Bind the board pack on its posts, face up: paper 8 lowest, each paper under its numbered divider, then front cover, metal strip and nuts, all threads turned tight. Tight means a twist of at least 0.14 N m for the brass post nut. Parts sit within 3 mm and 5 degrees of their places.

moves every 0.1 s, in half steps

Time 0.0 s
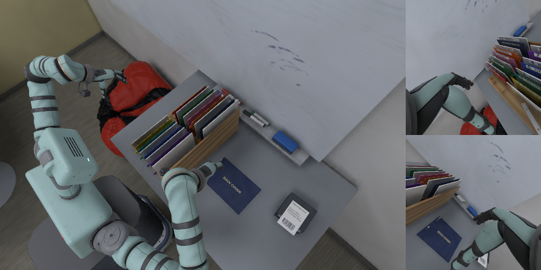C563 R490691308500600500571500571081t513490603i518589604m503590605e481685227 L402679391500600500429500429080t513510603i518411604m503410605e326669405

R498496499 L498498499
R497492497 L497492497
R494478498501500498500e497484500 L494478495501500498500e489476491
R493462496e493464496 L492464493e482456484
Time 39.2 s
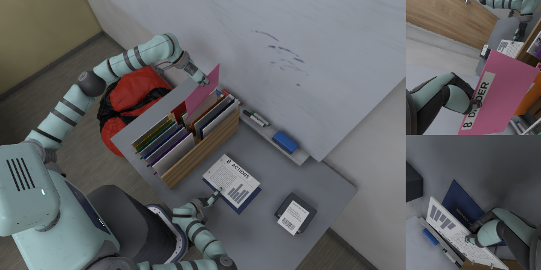C563 R500763314571483568516598508000t512534605i517544605m503545605e501707238 L486682396528592528425502566000t512467604i516457605m503457605e390659380

R497502497503500503500 L521416428490472494500t500484493
L523410422490470494500
R498502499496498505500t506532482 L524408420491468492500
R497516500468496509500e510474525 L526410419489466491500
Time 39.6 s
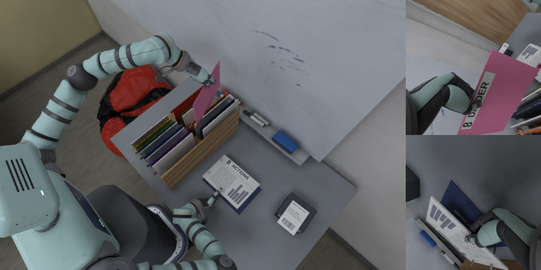C563 R500765314571488569513599504000t512534605i517544605m503545605e501707238 L491662379526592528412511546000t512466604i516457605m503457605e390646377

R497528503441496515500e510462546 L524412418491466489500
R497522503444502525500e510458543 L524412418491466489500
R497510503457506531500 L524412415491466489500
R499502502464508535500 L524416412492464488500
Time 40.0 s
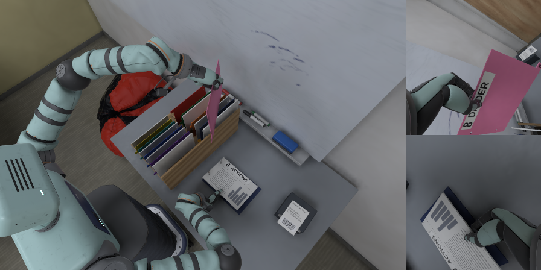C563 R500771315570528565493594467000t514535604i517546606m503544605e503699246 L497644361526592529404520520000t512466604i516457605m503457605e394631366

R500498503467510538500i499478488 L525418410493464486500
R500498503473508540500 L527420412495464488500
R503498503479506540500t502523488i499482491m501493496 L526424416495464488500
R503498503484504534500t501508497i500494497m500497498 L521440431496470489500
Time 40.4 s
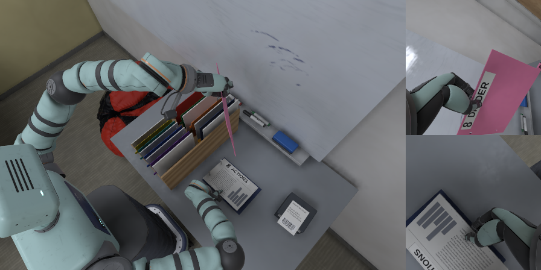C563 R500772315561558554466581452000t514536604i518547606m503546606e505690249 L504627342525591532405529493000t512466604i516457605m503457605e402620346

R502494504489504528500t500499500i499500500m500499499 L512458450498480490500
R500492500495502524500t500498500i499500500m500500499 L503478476500490494500
R494490498500500521500t501498500i499500499m500500499
R488494492504500511500t501498500i500500499m500500499 L496496502
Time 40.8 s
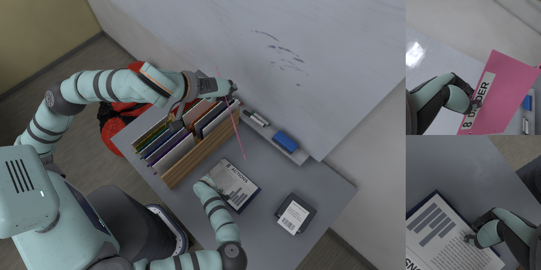C563 R499772314551569552452573450004t513532604i517549606m503548606e506688247 L505624338526591533406532486000t512466604i516457605m503457605e405618337

R482498484504500501500t501495500i500504499m500504499
R479500476507500492500t500493500i500505500m500505499
R474498472511500488500t499496500i500502500m501503499
R479486476515500486500t499493500i500505500m501506500
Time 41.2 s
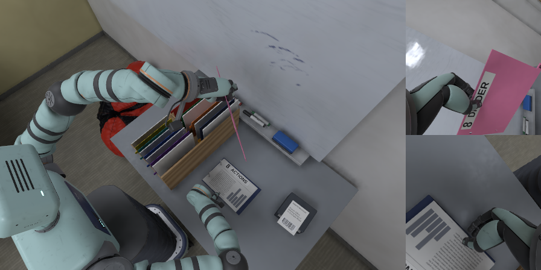C563 R495771310555562556457578455014t513526604i517553605m503552605e507689243 L506624337526591533406532486000t512466604i516457605m503457605e405618336

R484474478516500485500i501503500
R487462475521500479500
R484456473525500474500m500501500
R486460474523500477500
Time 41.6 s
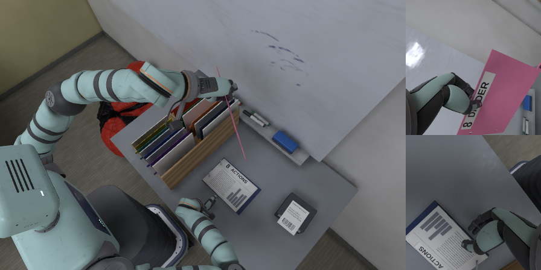C563 R493763304563543565471591469022t513522604i518556605m504557605e507689235 L506624337526591533406532486000t512466604i516457605m503457605e405618336

R489468479517500483500
R492482491511500491500
hold
R499496502
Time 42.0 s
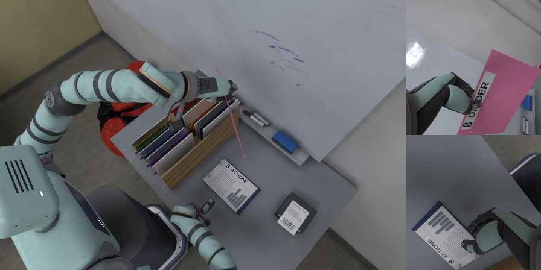C563 R492760302565535568476594475022t513522604i518556605m504557605e507691231 L506624337526591533406532486000t512466604i516457605m503457605e405618336

hold
hold
hold
L493496499
L493498502
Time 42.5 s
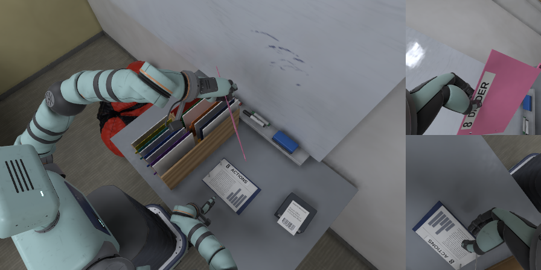C563 R492760302565535568476594475022t513522604i518556605m504557605e507690230 L505624337526591533406532487000t512466604i516457605m503457605e405618336

hold
hold
hold
hold
